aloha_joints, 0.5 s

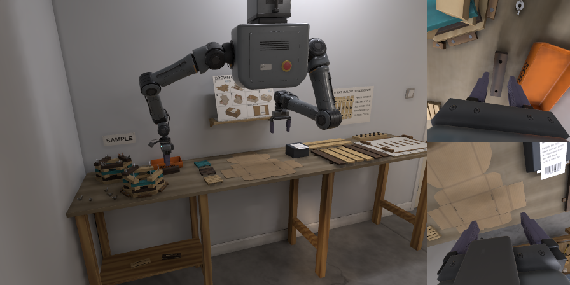R joints -25 8 -15 134 2 -108 15, 263 -184 229, 0 0 -100, 0 -100 0, 94. L joints 23 72 -66 83 -46 -12 14, 306 524 74, 0 0 -100, 98 21 0, 42. Torso joints 772. Base. Camera -1219 447 620, 95 -14 -28, -15 -99 -5
[0.395, 1.253, -1.157, 1.454, -0.805, -0.214, 0.247, 0.45, -0.437, 0.143, -0.266, 2.341, 0.043, -1.882, 0.260, 1.00, 0.772, 0.000, 0.000, 0.000]

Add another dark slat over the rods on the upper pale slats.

[0.375, 1.171, -1.166, 1.336, -0.759, -0.205, 0.243, 0.45, -0.437, 0.143, -0.266, 2.341, 0.042, -1.882, 0.260, 1.00, 0.772, 0.000, 0.000, 0.000]
